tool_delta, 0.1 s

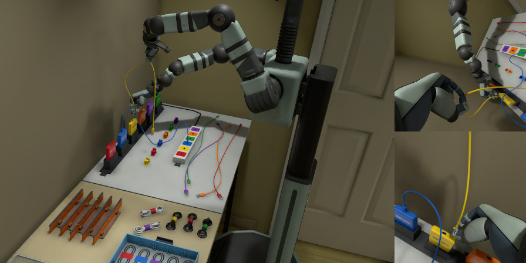R -209 804 1678, -17 88 -44, -95 -3 31, 0, tips 12 33 104, 13 47 106, 6 38 54, -8 36 48. L -148 535 1594, -32 94 8, -24 0 -97, 0, tips 15 -33 91, 16 -44 92, 6 -38 53, -8 -36 47. Base. Camera 945, 4 46 89, 100 -10 0

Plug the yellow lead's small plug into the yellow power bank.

R510499509500501501501t500507498i501494497m500499500r500499501 L500500500t501493496i501507496m500501501r500501501 B500500500
